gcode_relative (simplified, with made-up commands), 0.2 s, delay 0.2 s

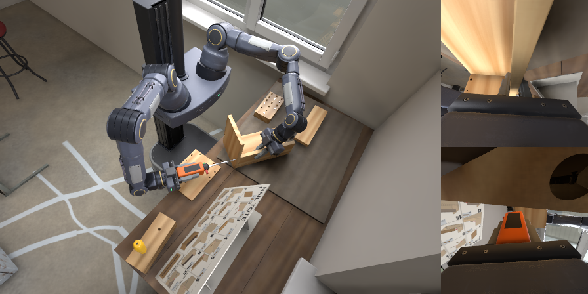R 364 -346 86, 56 83 0, -83 56 0, 42. L 519 -111 78, -30 -48 -82, 83 -55 1, 16. Base. Camera 653 -681 970, -26 47 -84, 79 60 9

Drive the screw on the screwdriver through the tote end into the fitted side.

T1 G91 G1 X2.7 Y3.7 Z-0.6 A0.0 B0.0 C0.0 S32.1
T2 G91 G1 X0.0 Y0.0 Z0.0 A0.0 B0.0 C0.0 S0.4
